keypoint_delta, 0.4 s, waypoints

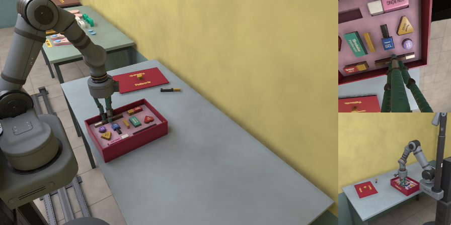R -273 684 812, 1 100 0, -43 0 -90, 21. Base. Camera 755, 0 63 78, 100 0 0

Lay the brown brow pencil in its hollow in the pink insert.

R500504500498500495502500505 B500500500
